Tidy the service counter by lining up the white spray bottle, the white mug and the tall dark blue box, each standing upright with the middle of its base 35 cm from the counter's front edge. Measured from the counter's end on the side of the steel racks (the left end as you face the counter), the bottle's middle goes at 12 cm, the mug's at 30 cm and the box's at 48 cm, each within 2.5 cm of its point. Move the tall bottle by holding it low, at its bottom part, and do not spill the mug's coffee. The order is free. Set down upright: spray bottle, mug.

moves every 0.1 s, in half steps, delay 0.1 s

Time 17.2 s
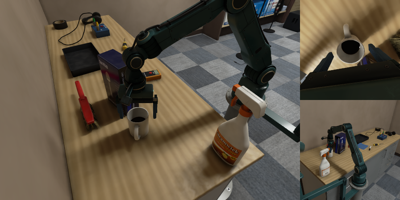C542 R487616355500600491400500500110

R577468491450478492500
R597488490445476491500
R613508487445476490500
R619518487446478487500
R622524488447478485500
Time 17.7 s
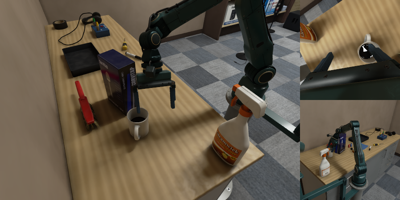C542 R505608352509587452402499481110

R620528489447478483500
R620534489448478480500
R617536488449480478500
R616538488451480477500
R613538487452482479500
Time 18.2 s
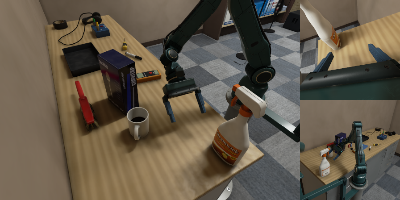C542 R532614349528560425406500465110

R596532486461486482500
R571526481475490485500
R541516483487494491500
hold
R506502498
